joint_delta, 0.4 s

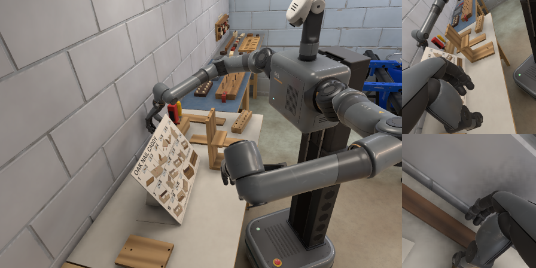R joints 37 68 -46 90 58 -68 64, 617 -406 121, -20 20 -96, 81 -52 -28, 62, tips 17 8 123, 27 85 125, 6 86 125, -16 86 121. L joints 61 96 -65 89 -41 87 84, 470 329 332, 1 0 -100, 18 98 0, 42, tips 17 -18 123, 26 -76 124, 6 -76 124, -15 -76 121. Torso joints 758. Base. Camera 685 823 892, -20 -80 -57, -95 29 -8

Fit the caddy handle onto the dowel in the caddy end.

R461455466478343587582501t500500500i500500500m500500500r500500500 Lt500500500i500500500m500500499 B500500500
